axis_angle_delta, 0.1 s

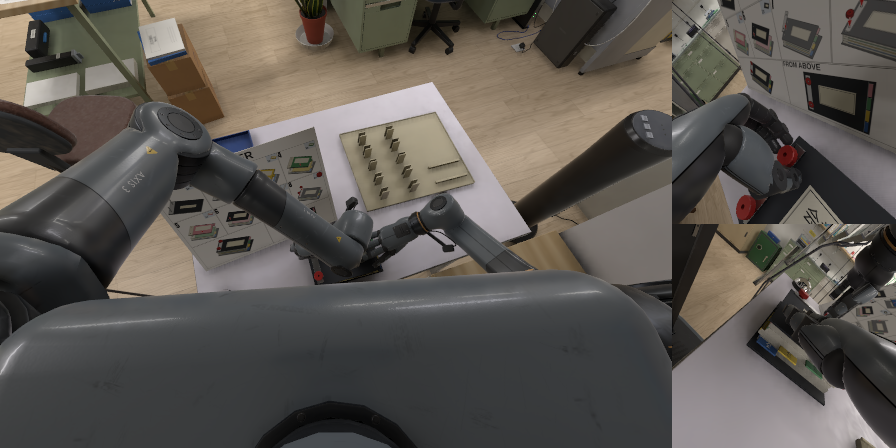R 323 -156 726, -2 24 -97, -25 94 24, 28, tips 58 103 74, 33 143 96, 6 153 101, -22 145 97. L 327 47 784, 0 0 -100, -11 -99 0, 30, tips 17 -24 123, 26 -70 125, 6 -70 124, -13 -40 66. Base. Head -4 68. Camera 105 -3 1500, 38 -3 -93, -7 -100 0

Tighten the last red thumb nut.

right position: -0.2 -0.4 -1.1; rotation: -1.00 -0.08 0.01 4.0; gripper: 1.3; thumb: 0.0 0.0 0.0; index: 0.0 -0.2 0.2; middle: -0.2 -2.4 1.9; ring: 0.0 0.0 0.0
left position: 0.2 0.0 -0.1; rotation: 0.00 0.00 1.00 17.0; gripper: 3.0; thumb: 0.0 0.0 0.0; index: 0.0 -0.1 0.0; middle: 0.0 0.0 0.0; ring: 0.0 0.0 0.1
base: 0.0 0.0 0.0
